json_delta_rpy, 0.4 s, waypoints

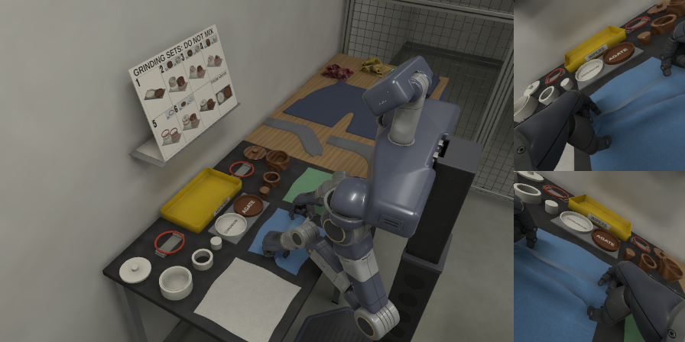R 321 -93 16, 2 17 -98, 100 -4 2, 29, tips 15 17 124, 15 77 125, 6 44 75, -10 40 66, -21 39 59. L 326 86 16, 1 -17 -98, -100 3 -2, 29, tips 15 -17 125, 15 -77 125, 7 -43 74, -10 -40 66, -22 -39 60. Base. Camera -92 982 1170, 38 -68 -63, -87 -49 1

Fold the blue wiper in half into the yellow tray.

{"right": {"position": {"x": -1.0, "y": 1.0, "z": -4.0}, "grip": 0.29, "thumb": {"thumb_x": 0.0, "thumb_y": 0.9, "thumb_z": -0.5}, "index": {"index_x": 0.0, "index_y": -0.2, "index_z": -0.3}, "middle": {"middle_x": 0.0, "middle_y": 0.0, "middle_z": 0.1}, "ring": {"ring_x": -0.1, "ring_y": 0.6, "ring_z": 0.6}, "little": {"little_x": 0.2, "little_y": 0.0, "little_z": 0.4}}, "left": {"position": {"x": -0.5, "y": -0.9, "z": -4.3}, "thumb": {"thumb_x": 0.2, "thumb_y": -0.2, "thumb_z": -0.2}, "index": {"index_x": 0.3, "index_y": 0.2, "index_z": -0.2}, "middle": {"middle_x": 0.0, "middle_y": 0.0, "middle_z": -0.3}, "ring": {"ring_x": 0.0, "ring_y": -0.4, "ring_z": -0.1}, "little": {"little_x": 0.6, "little_y": 0.0, "little_z": -0.8}}, "base": {"forward": -0.1, "left": 0.0, "turn_left": 0.0}}
